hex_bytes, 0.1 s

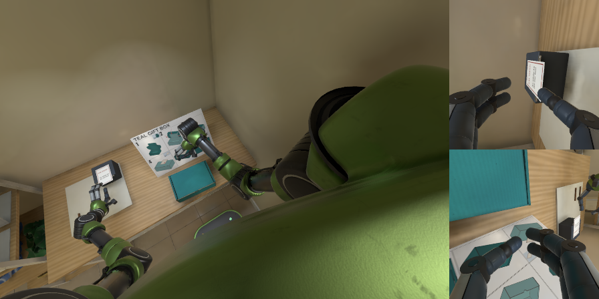R -241 804 373, -58 76 -28, -69 -64 -34, 5, tips 0 -12 146, 12 11 147, -12 11 147. L -662 861 213, -37 20 91, 7 98 -19, 36, tips 0 27 145, 12 -26 146, -12 -26 147. Base. Camera 1810, 0 89 46, 100 0 0

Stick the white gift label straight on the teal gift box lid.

7F87FF805800800800F508008008008008008008008008007FA81D7FD800800800B6A800800800800800800800800800800800800
